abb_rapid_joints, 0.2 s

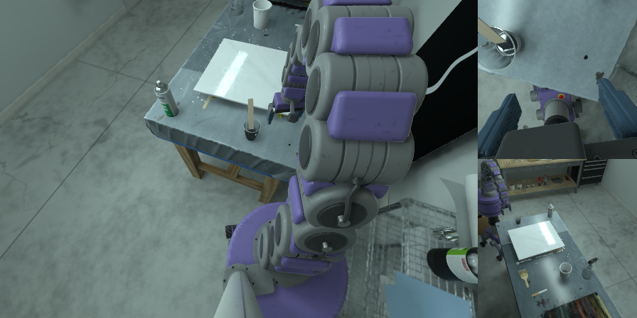R joints 13 8 -1 28 4 14 -14, 477 -99 201, 7 -1 -100, -2 -100 1, 94. Torso joints 178. Base. Camera 35 131 806, 44 -6 -90, -14 -99 0
MoveAbsJ [13.5,7.5,-1.4,27.9,4.2,13.9,-14.2], vmax, fine, tool0;
g_MoveTo 94.0;
Set_torso [178.4];
Set_base [0.0,0.0,0.0];

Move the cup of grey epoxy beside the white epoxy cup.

MoveAbsJ [8.7,8.1,-2.3,27.4,7.0,13.6,-10.5], vmax, fine, tool0;
